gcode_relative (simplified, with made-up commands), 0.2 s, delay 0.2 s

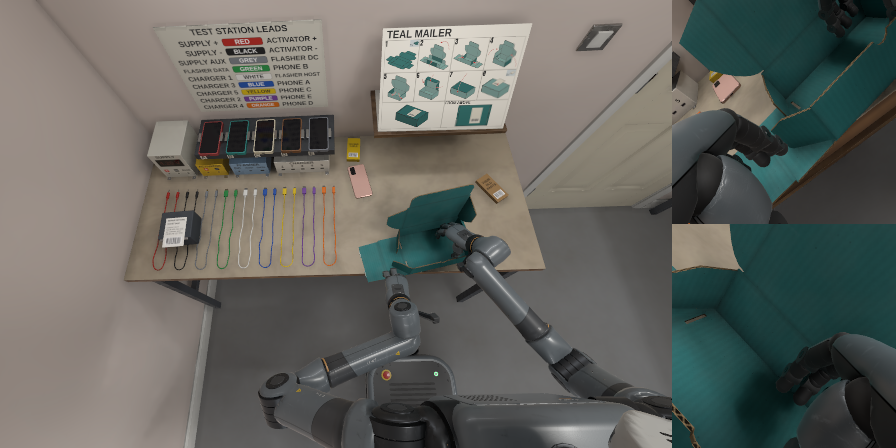R 570 -63 879, 2 0 -100, 91 41 2, 66, tips 17 6 124, 27 88 125, 6 88 124, -16 88 121. L 404 134 901, 1 1 -100, -100 1 -1, 96, tips 17 13 122, 29 -104 124, 6 -107 125, -18 -107 121. Base. Camera 191 300 1940, 41 2 -91, -2 -100 -3

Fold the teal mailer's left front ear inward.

T1 G91 G1 X0.0 Y-0.5 Z-11.9 A0.0 B0.0 C0.0 S66.6
T2 G91 G1 X0.6 Y-0.1 Z-3.0
